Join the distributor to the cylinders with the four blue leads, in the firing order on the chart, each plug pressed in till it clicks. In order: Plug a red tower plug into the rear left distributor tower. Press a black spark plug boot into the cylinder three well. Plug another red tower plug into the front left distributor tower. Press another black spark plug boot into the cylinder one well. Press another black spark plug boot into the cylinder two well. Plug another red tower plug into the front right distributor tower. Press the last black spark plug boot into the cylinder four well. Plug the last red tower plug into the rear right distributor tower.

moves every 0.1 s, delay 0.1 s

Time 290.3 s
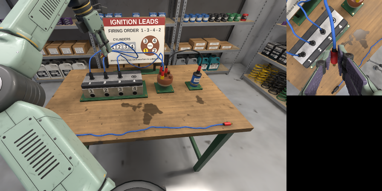C541 R459551392523594525575500434015e434541300 E494542

R534456513514488490500e503497501
R537461513515488491500e501507507
R540465515515488491500e502509509
R544472515516487492500e502509510
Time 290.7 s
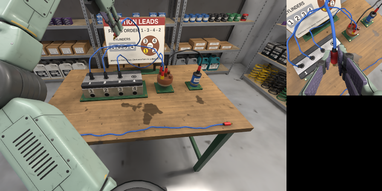C541 R474532397529583548586500449015e436539300 E494542

R548480515516487493500e504512514
R550492515515486494500e505513516
R550504515514485495500e507508514
R548516513512485497500e510511517
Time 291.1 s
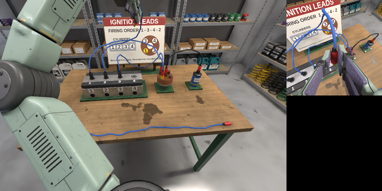C541 R494523404524566571595500468015e438543307 E494542

R546526511510485498500e514510520
R544534511509485498500
R539536508508486499500e519508521
R536538505507487500500e523515526
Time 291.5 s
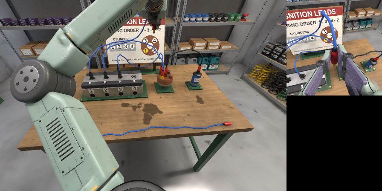C541 R515534409508553584600500490015e444546314 E494542

R534542505506488500500e525513524
R533545503507488500500
R530544501507488501500
R529545499507489501500
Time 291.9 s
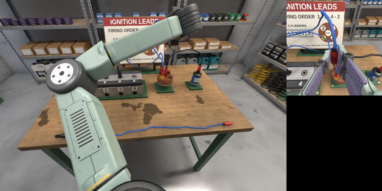C541 R530551411492543590600500509015e455551324 E494542

R528548498508490501500e533506518
R524549498509491502500e533509517
R521548500509491503500e535513517
R515546508508493503500e533508513
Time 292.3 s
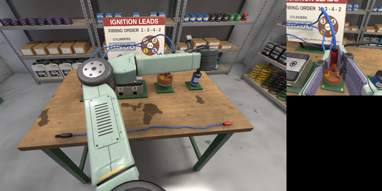C541 R542572411477531592597500525015e469555333 E494542

R508542515508494502500e527509510
R500528518505497501500e515509506
R496516517e506503502
R497506510500500500500e503498500
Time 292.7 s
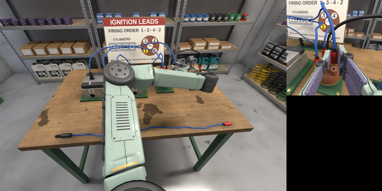C541 R546590416467520592594500533015e480559337 E494542

hold
hold
hold
R498506499
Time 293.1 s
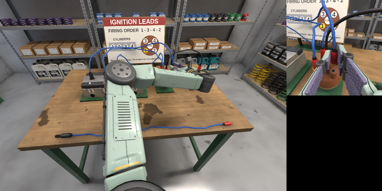C541 R546591419467520592594500533015e481558337 E494542

R498512499
R499513500501500500500e501502501
R500510500e504497500
R500508499e504494499
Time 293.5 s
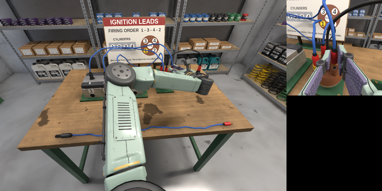C541 R545595419467520592594499533015e481560338 E494542

R499508499e502495499
R500505500
hold
hold
